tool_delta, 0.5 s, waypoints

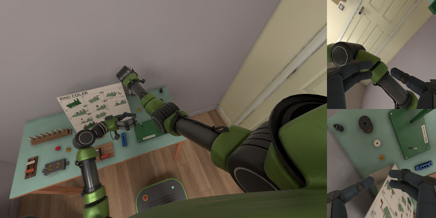R -195 741 612, 0 100 -1, -3 -1 -100, 28, tips 0 -23 129, 12 22 131, -12 22 131. L -129 581 326, 95 0 32, -27 55 79, 34, tips 0 26 129, 12 -25 130, -12 -25 130. Base. Camera 970, 0 84 54, 100 0 0

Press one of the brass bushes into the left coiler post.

R500500628500500500501t500500500i500500500m500500500 L607570500500500500501t500500500i500500500m500500500 B500500500
